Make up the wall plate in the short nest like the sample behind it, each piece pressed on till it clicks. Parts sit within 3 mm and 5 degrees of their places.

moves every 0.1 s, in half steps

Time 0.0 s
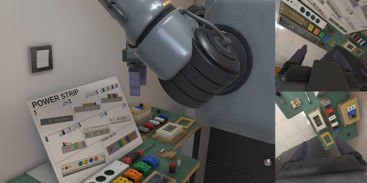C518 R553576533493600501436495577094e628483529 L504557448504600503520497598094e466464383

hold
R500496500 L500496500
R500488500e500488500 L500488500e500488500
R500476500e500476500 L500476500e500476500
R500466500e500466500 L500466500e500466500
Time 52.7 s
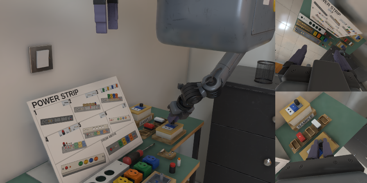C518 R543616530477578559593500536016e614511519 L480513445504600503520497598094e442421380

R500500500
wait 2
R500508500
R500514500
R500518498
R502524496
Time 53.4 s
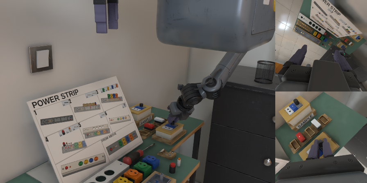C518 R543617530477577559593500536016e613512519 L480513446504600503520497598094e442421380

R502524496
hold
hold
R500514498
R500508498
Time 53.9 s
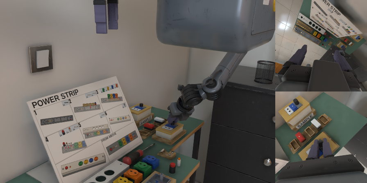C518 R543617530477577559593500536016e613513518 L480513446504600503520497598094e442421381

R500504498498500498500
R500502498498500498514
R500500498
hold
hold
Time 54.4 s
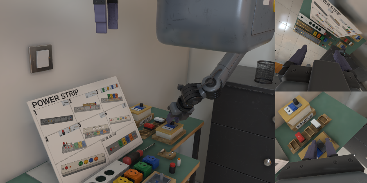C518 R543617530477578559593500536030e613512519 L480513446504600503520497598094e442421380

R498500498
R500488498
R500470498
R504444498
R509422491500500500540
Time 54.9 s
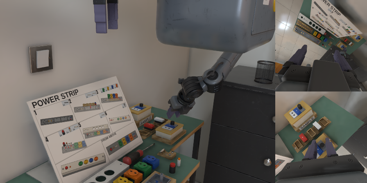C518 R544608529477578559593500536030e615507521 L480513445504600503520497598094e442421380

R522414476500500500540
R533418457500500500540
R540426449500500500540
R540436453500500500540
R531456467502500500540
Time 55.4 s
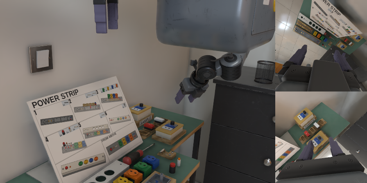C518 R552588518477578558593500536053e619497522 L480513445504600503520497598094e442421380

R521476482502500500540
R509490491502502500526
R504496500
hold
hold
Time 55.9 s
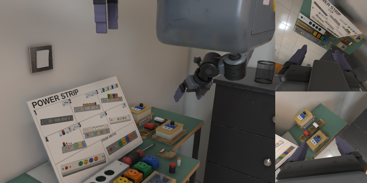C518 R555585516478578559593500536094e620500520 L480513445504600503520497598094e442421380

hold
hold
hold
hold
hold
